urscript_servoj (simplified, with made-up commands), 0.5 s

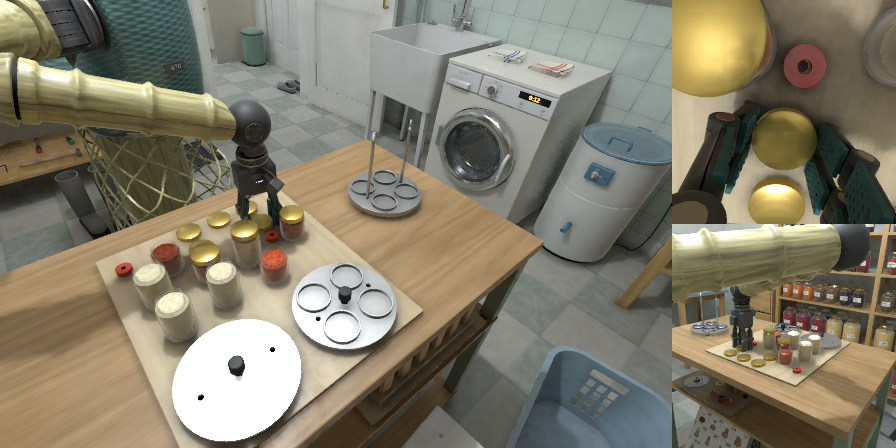R joints 105 46 62 113 93 71 -90, 679 -187 29, 0 0 -100, -44 -90 0, 51. Torso joints 630. Base. Camera 1171 -624 565, -41 64 -65, 82 57 3
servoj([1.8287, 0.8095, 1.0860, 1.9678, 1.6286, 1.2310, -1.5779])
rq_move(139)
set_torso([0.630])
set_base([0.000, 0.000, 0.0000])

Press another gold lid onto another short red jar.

servoj([1.9089, 0.8307, 1.1396, 1.9716, 1.7171, 1.3204, -1.6046])
rq_move(156)
